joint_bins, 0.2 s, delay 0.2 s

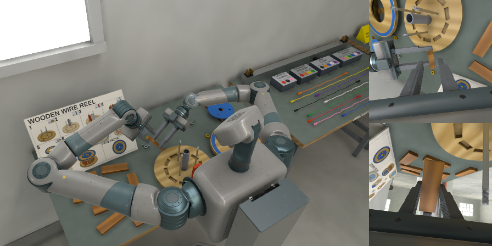R joints 82 38 -91 110 -53 40 -55, 506 49 1002, -22 84 -50, -97 -25 0, 41. L joints 89 48 -71 129 98 -75 -81, 490 97 1084, 12 -48 -87, -25 83 -49, 35. Torso joints 698. Base. Camera -363 559 2115, 57 -43 -69, -54 -84 8

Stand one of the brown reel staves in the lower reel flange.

128 128 128 128 128 128 128 58 128 128 128 128 128 128 128 69 128 128 128 128
